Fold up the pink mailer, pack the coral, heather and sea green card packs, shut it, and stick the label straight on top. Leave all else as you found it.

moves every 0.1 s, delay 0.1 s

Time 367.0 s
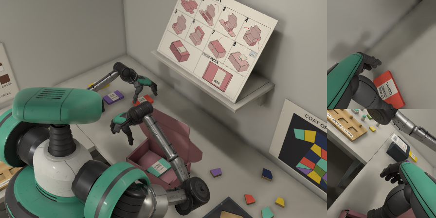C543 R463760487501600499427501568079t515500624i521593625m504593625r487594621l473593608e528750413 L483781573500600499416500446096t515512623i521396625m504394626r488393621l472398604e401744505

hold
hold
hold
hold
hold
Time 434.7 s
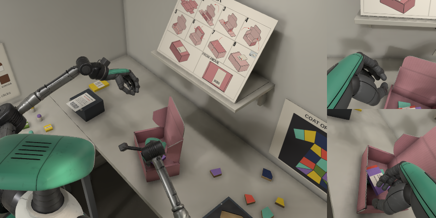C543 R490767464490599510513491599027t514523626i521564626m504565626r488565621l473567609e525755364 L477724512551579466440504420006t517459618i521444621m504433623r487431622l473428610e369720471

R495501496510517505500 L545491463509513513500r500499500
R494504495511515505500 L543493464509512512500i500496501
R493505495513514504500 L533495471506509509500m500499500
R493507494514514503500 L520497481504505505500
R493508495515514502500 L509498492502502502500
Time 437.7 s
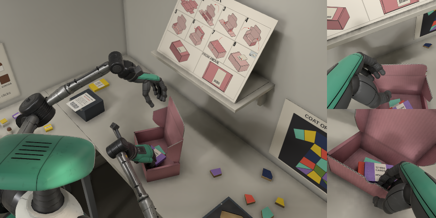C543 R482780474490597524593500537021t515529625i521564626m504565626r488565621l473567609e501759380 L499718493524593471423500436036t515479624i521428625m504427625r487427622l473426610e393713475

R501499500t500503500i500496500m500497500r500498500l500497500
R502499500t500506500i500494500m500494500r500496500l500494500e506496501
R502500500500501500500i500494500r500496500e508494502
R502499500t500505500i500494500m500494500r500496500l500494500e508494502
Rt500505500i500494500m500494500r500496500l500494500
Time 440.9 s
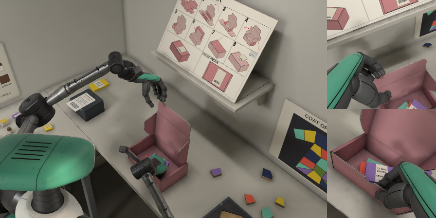C543 R490780458480597517562500578000t516541624i521553626m502551625r487548621l473549610e523760358 L498719492524593472421501438036t515479624i521428625m504427625r487427622l473426610e393714475

L486520484509518499500
Rt503539476 L486520483509518499500
L487520483510518499500
L487520484510519499500
L487520484509519499500
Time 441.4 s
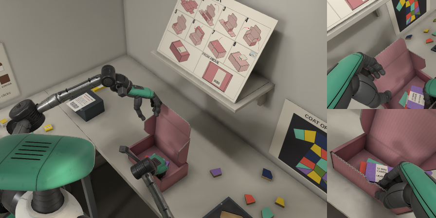C543 R490780458480597517562500578000t516541624i521553626m502551625r487548621l473549610e523760358 L490731483518597483405512470036t515479624i521428625m504427625r487427622l473426610e381721473

L488520484509518499500e483505496
L488520484509518499500
L490520486510518499500
R500500500 L492521489509518499500
L496521496509518499500
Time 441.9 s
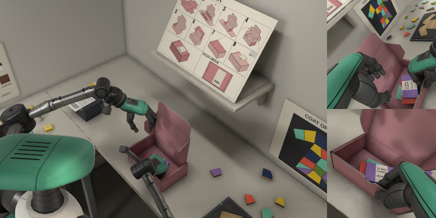C543 R490780458480597517562500578000t516541624i521553626m502551625r487548621l473549610e523760358 L485741477516598493401516501036t515479624i521428625m504427625r487427622l473426610e374724472

L499521501509518499500
L501521504510518499500
Rt502539477r501495497 L502521504510518499500
L502521504509518499500
L503521504509518499500
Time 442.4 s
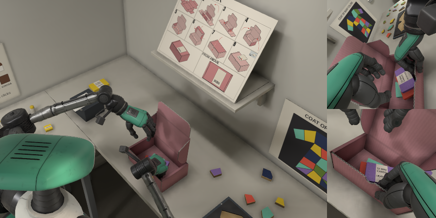C543 R490780458480597517562500578000t516541624i521553626m502551625r487548621l473549610e523760358 L484751477517598504407515534036t515479624i521428625m504427625r487427622l473426610e375728471

L503521504510518499500
L502521504510518499500
L503520503510518499500
L503521503509517499500
L503525502508514499500
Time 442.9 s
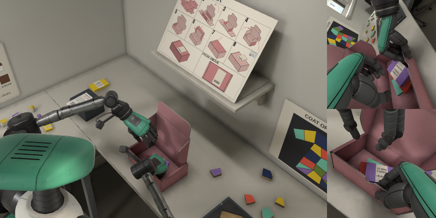C543 R490780458480597517562500578000t515541624i521553626m502551625r487548621l473549610e523760358 L486762479522597513423509563036t515479624i521428625m504427625r487427622l473426610e379732470

L502528502506510500500e504506499
L501529502503505500500
Rt502539477i498472484m503491495 L501528501
L500523501
L500517500
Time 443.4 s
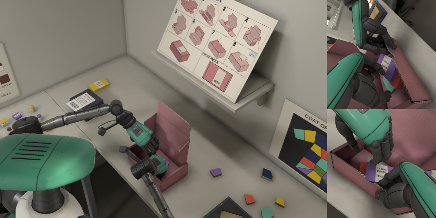C543 R491780458480597517562500578000t515541624i521553626m503551625r487548621l473549610e523760358 L487775481525595517434504575036t515479624i521428625m504427625r487427622l473426610e382736469

Rm499493496r501496498 L502508502
L505507504501499500500
L508507506501497500500
Rt501538477m501491495r501495497 L510507507502496500500i501499501
L511507508i501498501
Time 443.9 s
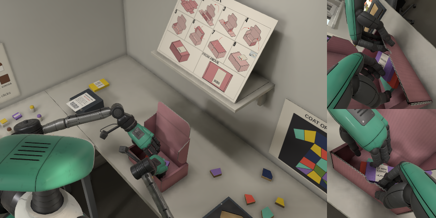C543 R490780458480597517563499578000t515541624i521553626m503551625r487548621l473549610e523760358 L489778481527595518433505574035t515479624i521429625m504427625r487427622l473426610e383737469

L509507508501497501500i501497501
L506507505i500496501
L502507503i500495501
Li501495501
Li501495501
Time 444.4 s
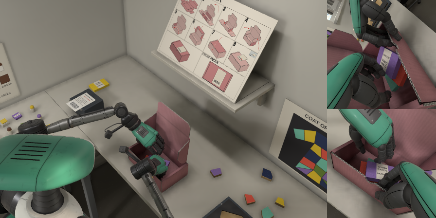C543 R490780458480597517563500578000t515541624i521553626m504551625r487548621l473549610e523760358 L493778484527594519430505572035t515479624i520430625m504427625r487427622l473426610e386738469

Li502494502
L498500498
Rm501492496 L498491497
L496476500501501501500i500501500
L489473503500503501500i499503499
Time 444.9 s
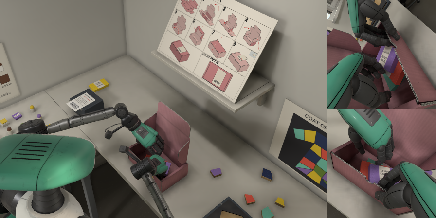C543 R491780458480597517563500578000t515541624i521553626m504551625r487548621l473549610e523760358 L493778484526595520430504571038t515479624i522424627m504427625r487427622l473426610e386738469

L478477508500505502500i499503499
L467485513499508504500e485487503
L463496514499509505500
L466506512499509505500
L477516508499506503500
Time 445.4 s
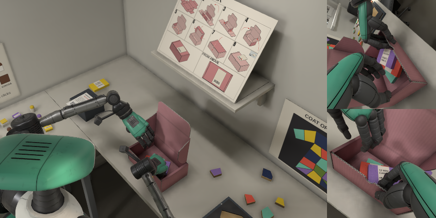C543 R490780458480597517563500578000t515541624i521553626m505551625r487548621l473549610e523760358 L481769488523596517437501578036t515479624i521427626m504427625r487427622l473426610e380732471

L489523504499503502500
L497523501
Ri497471484m500493497 L500517500
L500510500
hold
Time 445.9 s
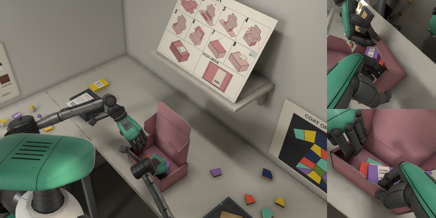C543 R491780458480597517563500578000t515541624i521553626m505551625r487548621l473549610e523760358 L474778490521597515442500582036t515479624i521427626m504427625r487427622l473425610e378734469

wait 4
L500499499
hold
L500499499
hold
hold
hold
R498500499499502498500t499521491i498484493m500496498r501497499 Lt500495500i500506500m500505500r500505500l500503500
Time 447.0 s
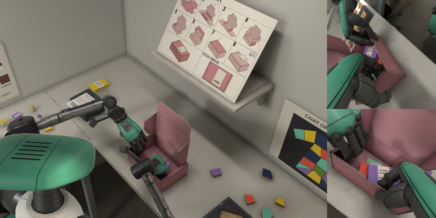C543 R491780458480597517563500578000t516541624i521553626m505551625r487548621l473549610e523760358 L475779490521597515442500582036t515479624i521427626m504427625r487427622l473425610e378735469

R497500497498503497500t500501500i500499500m500499500r500499500
R496500496497504496500t500499500i501501500m500501500r500501500l500501500 Li500506500m500505500r500505500l500503500
R497500496497504495500t500499500i501502500m500502500r500501499l500502500 Lt500496500i500506500m500505500r500505500l500504500
R496501497498504495500t500499499i500502499m500502499r500503500l500503500 Lt500496500i500506500m500505500r500505500l500504500
R496502497498504495500t500498500i500503500m500503500r500503500l500504500 Lt500496500i500504500m500505500r500505500l500505500
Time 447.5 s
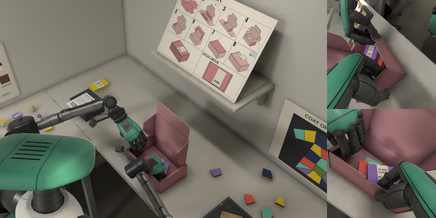C543 R489781457488598514567498574002t516538624i521556626m505554625r487551621l473550610e521760361 L474779490521597515442500582021t515472624i521436626m504436625r487435622l473431610e378735469

R497504497498504496500t499492500i500509499m500510500r500511500l500511500 Lt500496500i500500499m500505500r500505500l500506500
R498506498498503497500t499487500i500513499m500514500r500515500l498518500 Lt500496500m500505500r500505500l500506500
R499510500498501498500m499512500r501511500l500513500 Lt500496500i500499500m500501500r500505500l500506500
R500513500498500498500i500506500m499507500r501510500l500508500 L500501500t500496500r500506500l500506500
R500514500498500498500l501505500 Lt500496500i500499500r500506500l500506500
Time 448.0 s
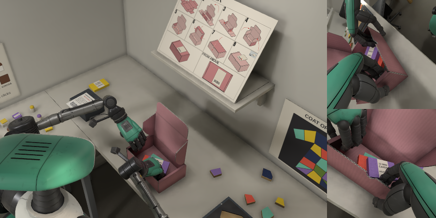C543 R489784456493599511570497571029t515525624i521569625m505569625r487566621l473568610e519761363 L475779490521597515442500582013t515466624i521436626m504440626r487442622l473440610e378735469

R499514501 L499502500t500496500r500500499l500506499
R497510504 Lt499500500i500501500m500501500r500500499l500502500
R496506507 Lt501484494i500510498m500505498r501501499l500498500
R495502509 Lt504469485i499519494m500510496r501505498
R494501511 Lt506460475i499522490m501512494r501506498
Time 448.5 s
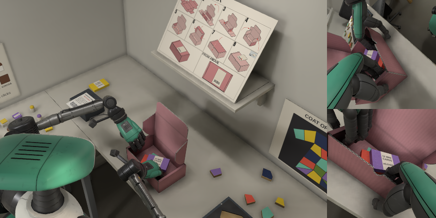C543 R488789458494599510570497571030t515524624i521569625m504569625r488570621l473571610e517761363 L474780490521597515442500582006t515462624i521441625m504441625r487442622l473443609e378735469

R493501512 Lt506462477i499519491r501507497
R493500512 Lt506462477i498520491m501512494l500501500
R493500512
R494500512501500501500m499500500
R494499511 Lt505463478i503521491
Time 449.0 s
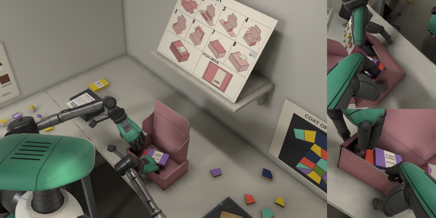C543 R484789464495599510570497571030t515524624i521569625m504569625r488570621l473571610e514761369 L474780490521597515442500582003t516459623i516441624m504442624r488444621l473443609e378735469

R495499509
R496500506 Lt504464478i504522490r500504499
Rm501500500
hold
Rm501500501
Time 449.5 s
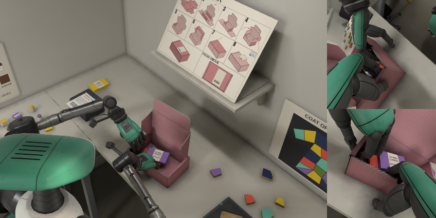C543 R482789467494599511570497571030t515524624i521569625m504569625r488570621l473571610e511760372 L474780490521597515442500582002t518459623i520440625m505443624r487446621l473443609e378735469

hold
Rm500501501
Lt501464479r501504498
R503499499501498501500t500504500i500496500m500495500r500496500l499496499 Lt500481491i500512495m500506497r500502499
R508499496504496504500 L500499500t501500500i500501500m500501500r499500500
R512498494506494506500i500496500m500494499r500496500l500495500 L500498500t500501500i500499500m500499500r500499500l500499500
R513497493507493507500t500503501i500496501m500496500r500496500l500495500 Lt500501500i500499500m500498500r500498500l500498500
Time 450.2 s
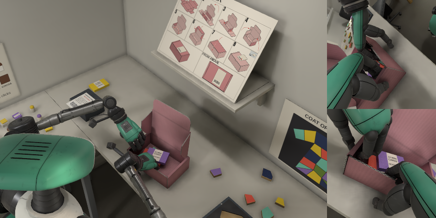C543 R484789467492599513568496573024t515527624i521567625m504565626r488567621l472568609e513761370 L474780490521597515442500582004t518460623i521439625m505442625r487445621l473443609e378735469

R513497493507492507500i500496500r500496500 L500498500t499501500i500498500m500498500r500497500l500497500
R512498493506493507500t500504500i500496500r500496500e518499475 Lt499502500i500498500m500497500r500497500l500496500
R512497493506493507500t500504499i500496499m500498499 L500496499t498512500i500491500m500492500r500490500l500492500
R513497494506493507500t501511497i500494499m500497499 L500492499t498516501i500488500m500488500r500486500l499487500
R510499494505494506500t500501500i499500500m499500500 L499483499t498513501i500492500l500488500
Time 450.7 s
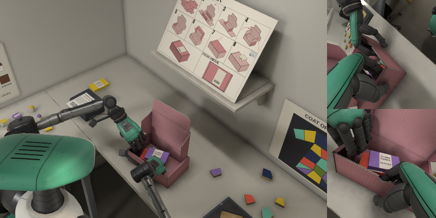C543 R489788464478595522559496580014t515532624i521561625m504561625r488562621l472563609e521761357 L474779490521597515442500582014t518465623i521434625m505437625r487440621l473438610e378735469

R505499497i500502501m500501501 L499473498500499500500i500498500r500493501l500492500
R501500499501499501500 L498467496498497500500
Ri500501500m500501500 L498465494496493500500e493487503
R500500500 L497467492494489500500
L498469489492485500500
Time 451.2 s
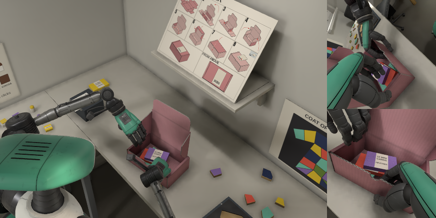C543 R492787462471593525555495583013t515533624i521561626m504561626r488561621l472563609e524761352 L474766489520597513438502579036t516478624i521427625m505428625r487428622l472425610e376731470

L498470488490483500500
L498470488490482501500
L498470488490482501500
L497471488490482500500
L497470488490482500500
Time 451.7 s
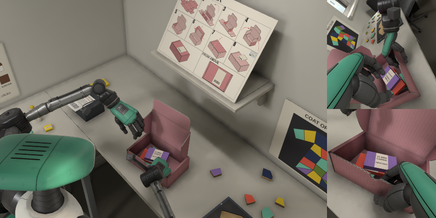C543 R492787462471593525555495583013t515533624i521561625m504561625r488561621l472563609e524761352 L472749482516599503417512554036t516478624i521427625m505428625r487428622l472425610e369725470

L497470488490482500500
L498470488490482500500
L497471488490482500500
L498472490490482501500e490487499
L500473492490482501500
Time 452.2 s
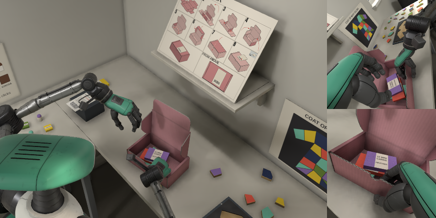C543 R492787462471593525555495583013t515533624i521561625m504561625r488561621l472563609e524761352 L471736476517598492405518526036t516478624i521427625m505428625r487428622l472425610e364721469

L506478498490482500500
L513483507490482500500
L519489516490482500500
L523492521490482501500
L524494523491482501500
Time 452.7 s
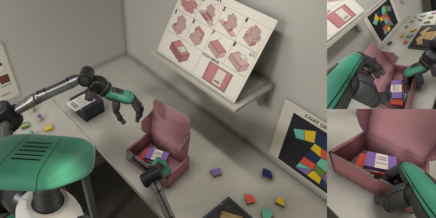C543 R492787462471593525555495583013t515533624i521561625m504561625r488561621l472563609e524761352 L475726477520596481402519491036t516478624i521427625m505428625r487428622l472425610e366718471

L524494523491482500500
L524493522491482500500
L524493522491482500500
L524493522491482500500
L524494522491482500500e522493503
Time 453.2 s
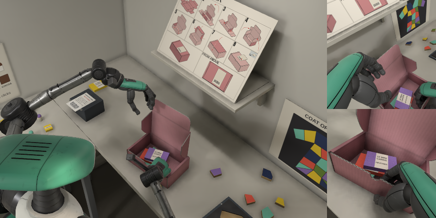C543 R492787462471593525555495583013t515533624i521561625m504561625r488561621l472563609e524761352 L488723488526593473410513459036t516478624i521427625m505428625r487428622l472425610e378717474

L524494522490482500500e524491503
L524493522491482500500
L522495520492483501500
L519495517493485501500
L513497512495490500500
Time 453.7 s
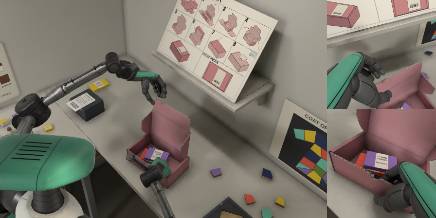C543 R492787462471593525555495583013t515533624i521561625m504561625r488561621l472563609e524761352 L500719499535588467427503432036t516478624i521427625m505428625r487428622l472425610e391713475

hold
L501499501
L499499500500499500500
hold
L500499499500500500500
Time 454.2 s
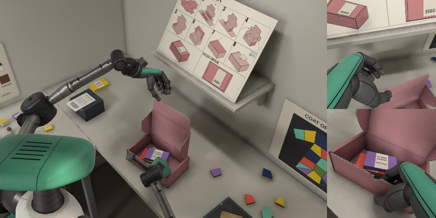C543 R492787462471593525555495583013t515533624i521561625m504561625r488561621l472563609e524761352 L504718502538587467434500425036t516478624i521427625m505428625r487428622l472425610e395712475

Rt500502500i500497500m500497500r500498500l500498500 L500502499501500499500t499497500i500502500m499502500r500504500l500502500
Rt500504500i500495500m500495500r500496500l500495500 L498512498505500496500t499495500i500505500m499504500r500506500l500504500
R499499500t500504500i500495500m500495500 L495524497508499493500t500495500m500504500r500506500
R498499501t500504500i500495500m500495500r500496500l500495500 L494529496511499491500t500495500i500505500m500504500r500506500l500504500
Rt500504500i500495500m500495500r500496500l500495500 L495527496511500491500t500496500i500505500m500504500r500506500l500505500
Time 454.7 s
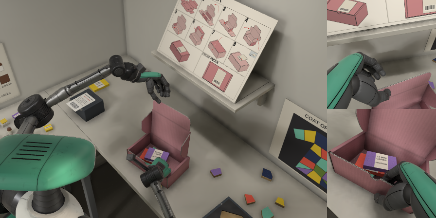C543 R492787462471593525555495583006t515536624i521556625m504557625r488558621l472559609e524761352 L503723502542586472434507425028t515474624i521431625m504431625r487433622l472429610e390716475

Rt500504500i500495500m500495500r500496500l500495500 L497521496510500492500t500496500i500505500m500504500r500506500l500505500
R500500500500499500500t500507498i500495498m500498499r500494500l500494500 L498515497507500494500t500496500i500505500m500504500r500506500l500506500
Rt503523490i499487494m501495497r500494500 L499508498t500496500i500505500m500504500r500506500l500506500
Rt505537478i498479489m501491494 Lt500496500i500505500m500504500r500506500l500506500
Rt506540475i498476487m501489494 L500500500t500496500i500505500m500504500r501506499l500506500
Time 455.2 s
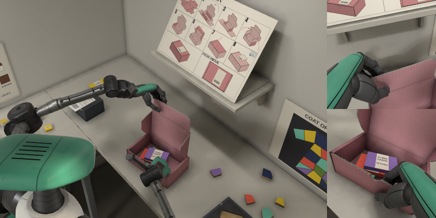C543 R491787463471593524554495584000t516540624i521554626m504552625r488551622l472551609e524761352 L502733500552584484437526427015t515468624i521439625m504437625r487442622l472437610e381723473

Rt505540475i498474486m501488493r501493497l500499500 L500500500501500499500t500495500i500505500m500504500r501505499l500506500
Rt505539476l500498500 L499500499502500498500t500495500i500506500m500504500r500503500l500506499
L498500498504500496500t500495500i500506500m500504500
Ri498475487 L496501497508500493500i500501499m500505500e486502497
L495502496513500490500t500500499i500501499m500505500
